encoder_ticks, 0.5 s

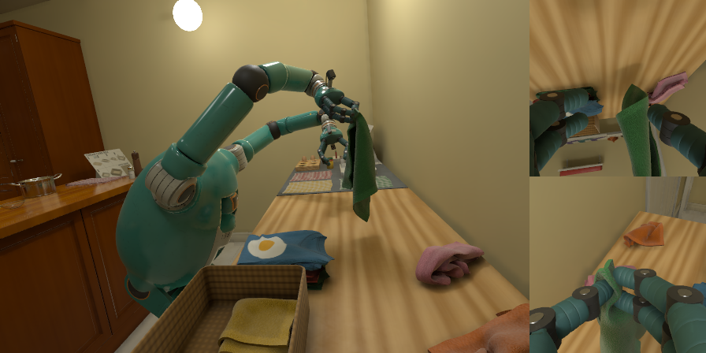R joints 168 25 -105 67 89 -116 -154, 563 -47 1146, 48 -70 -53, -85 -52 -9, 0, tips 0 -12 145, 12 4 147, -12 3 147. L joints 127 98 -83 102 -37 67 22, 516 220 989, 11 -71 -70, 99 -1 16, 50, tips 0 34 145, 12 -33 147, -12 -33 147. Torso joints 321. Base. Camera 512 -887 1156, -24 95 -18, 97 22 -12
3956,2331,850,2813,3062,727,299,0,0,-12,145,12,4,147,-12,3,147,3495,3166,1109,3204,1625,2807,2299,50,0,34,145,12,-33,147,-12,-33,147,321,0,0,2048

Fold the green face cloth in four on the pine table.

3956,2332,850,2814,3062,727,299,0,0,3,138,12,-8,141,-12,-10,140,3495,3167,1109,3204,1626,2808,2299,50,0,34,145,12,-33,147,-12,-33,147,321,0,0,2048
